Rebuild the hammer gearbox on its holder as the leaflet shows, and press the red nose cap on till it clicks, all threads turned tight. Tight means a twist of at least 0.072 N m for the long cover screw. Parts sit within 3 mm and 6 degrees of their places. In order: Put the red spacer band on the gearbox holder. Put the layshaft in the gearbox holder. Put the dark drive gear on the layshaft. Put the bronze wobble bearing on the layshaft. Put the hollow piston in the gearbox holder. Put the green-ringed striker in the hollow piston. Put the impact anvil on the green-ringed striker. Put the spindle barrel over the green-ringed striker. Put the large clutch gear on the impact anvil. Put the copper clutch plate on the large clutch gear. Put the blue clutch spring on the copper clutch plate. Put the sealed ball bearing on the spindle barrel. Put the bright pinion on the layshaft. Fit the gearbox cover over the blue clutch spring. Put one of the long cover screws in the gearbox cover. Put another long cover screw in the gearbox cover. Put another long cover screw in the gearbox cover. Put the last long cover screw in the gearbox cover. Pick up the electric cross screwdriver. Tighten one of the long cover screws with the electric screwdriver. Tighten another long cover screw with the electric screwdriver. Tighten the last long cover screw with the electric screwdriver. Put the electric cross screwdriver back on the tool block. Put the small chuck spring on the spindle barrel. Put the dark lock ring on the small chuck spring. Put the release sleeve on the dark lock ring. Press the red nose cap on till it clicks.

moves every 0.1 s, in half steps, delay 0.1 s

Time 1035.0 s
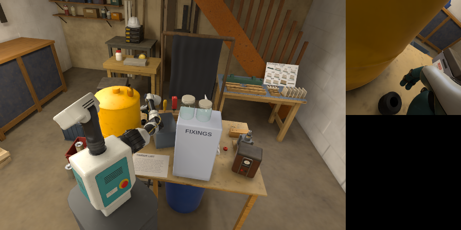C535 R450742582499600500407499537060t515509624i523584625m506585625r490540566l479539560e478695496

R499510491
R499524491501500497500
R498532492
R499530494
R499526494
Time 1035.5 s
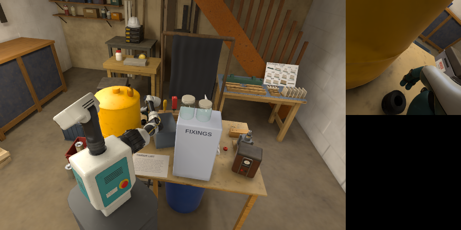C535 R449747581501600500407501537060t515509624i523584625m506585625r490540566l479539560e477696495

R500522493
R499510494
hold
hold
